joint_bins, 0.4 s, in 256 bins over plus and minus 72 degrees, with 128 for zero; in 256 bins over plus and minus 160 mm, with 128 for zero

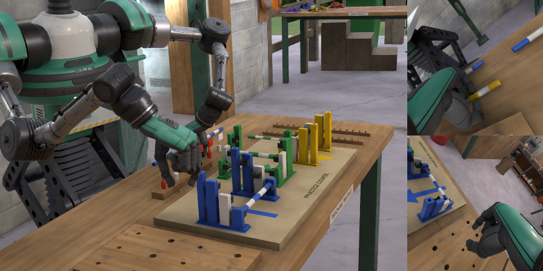R joints 56 11 -10 74 36 -90 -27, 640 -165 964, -1 0 -100, 77 64 -1, 12, tips 15 28 124, 15 66 125, 6 43 74, -10 40 66, -21 39 60. L joints 72 75 -98 121 100 -85 -121, 237 265 795, 0 0 -100, 96 27 0, 8, tips 18 -31 105, 18 -63 107, 6 -44 73, -9 -40 65, -21 -39 59. Torso joints 258. Base. Camera 1338 -812 1345, -67 68 -30, 73 68 -6

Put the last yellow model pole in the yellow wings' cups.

128 128 128 128 128 128 128 31 128 128 128 128 128 128 128 128 128 128 128 128 128 128 128 128 128 128 128 128 128 128 1 128 126 130 128 132 130 128 127 130 128 128 130 128 128 130 128 128 128 128
